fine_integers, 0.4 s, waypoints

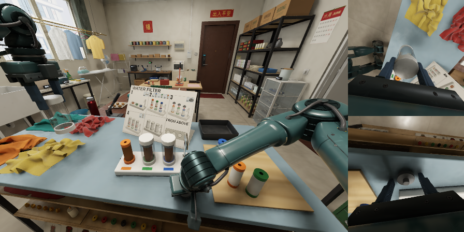R 358 -69 15, 34 3 -94, -11 99 0, 63. L 510 353 297, -1 1 -100, 100 -5 -1, 55. Base. Head -5 28. Camera 120 -8 432, 88 -8 -46, -9 -100 0
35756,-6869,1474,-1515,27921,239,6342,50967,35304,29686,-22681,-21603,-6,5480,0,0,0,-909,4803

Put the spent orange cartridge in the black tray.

35548,-5411,6229,-1266,27657,273,6347,50966,35301,29719,-22681,-21603,-7,4485,-6,-4,0,-905,4803
